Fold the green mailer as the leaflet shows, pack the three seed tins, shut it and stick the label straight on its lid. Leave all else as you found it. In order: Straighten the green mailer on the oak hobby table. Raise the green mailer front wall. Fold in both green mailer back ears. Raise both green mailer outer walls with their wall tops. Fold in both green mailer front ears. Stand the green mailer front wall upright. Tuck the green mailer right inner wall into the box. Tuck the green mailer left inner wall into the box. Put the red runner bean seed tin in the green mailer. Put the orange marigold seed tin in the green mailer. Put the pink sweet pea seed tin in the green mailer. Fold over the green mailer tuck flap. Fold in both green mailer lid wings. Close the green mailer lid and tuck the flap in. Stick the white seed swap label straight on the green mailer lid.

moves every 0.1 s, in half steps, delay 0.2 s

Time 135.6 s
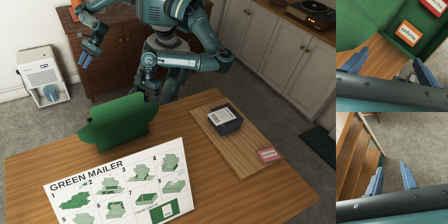C548 R393686496451571448427500569034e379657587 L484687431493596471416510554093e560637447

L610500490494464501500
L607504475495474503500
L605506467497482504500
L602508460500486502500
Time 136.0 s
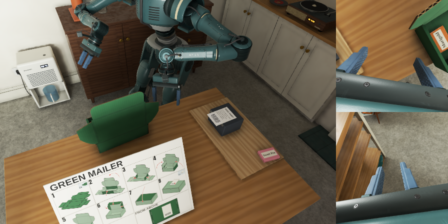C548 R393686496451571448427500569034e379657587 L507686431504593464404513524097e577627456

L602508460500486502503
L600508460497486504500e539448557
L600508460497486504500
L600508460497486504500
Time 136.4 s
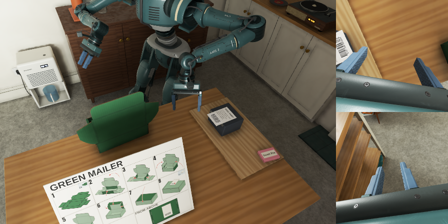C548 R393686496451571448427500569034e379657587 L530687422506593464401511513100e590612468

L602508460498486502500
L602506460497486504500
L602508460499486504500
L600508462499486504500
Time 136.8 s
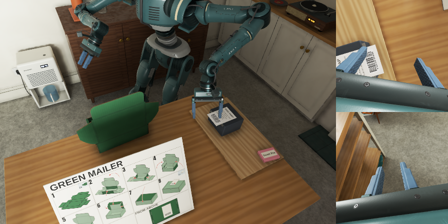C548 R393686496451571448427500569034e379657587 L552689413507592462400509502100e596603478

L600508462497486504500e507498514
L602508460498486502500
L600508460498486502503
L600508462497486504500
